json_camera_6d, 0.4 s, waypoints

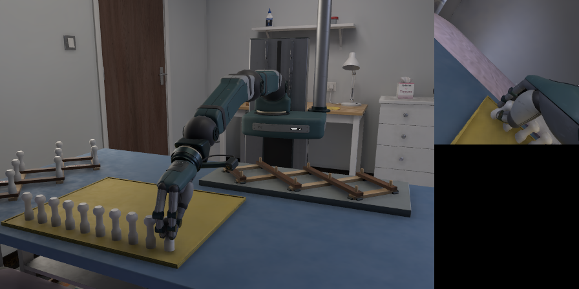R -87 159 681, -13 98 -14, -34 -17 -92, 5, tips 15 33 124, 24 52 125, 6 55 125. Base. Camera 1127, -1 -98 -22
{"arm": {"position": [-0.087, 0.159, 0.681], "rotation": [0.931, 0.073, -0.356, -0.340, -0.173, -0.924], "gripper": 0.005, "thumb": [0.015, 0.033, 0.124], "index": [0.024, 0.052, 0.125], "middle": [0.006, 0.055, 0.125]}, "base": [0.000, 0.000, 0.000]}

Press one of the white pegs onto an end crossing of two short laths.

{"arm": {"position": [-0.087, 0.134, 0.675], "rotation": [0.931, 0.073, -0.357, -0.340, -0.174, -0.924], "gripper": 0.000, "thumb": [0.016, 0.043, 0.121], "index": [0.023, 0.047, 0.124], "middle": [0.006, 0.050, 0.123]}, "base": [0.000, 0.000, 0.000]}
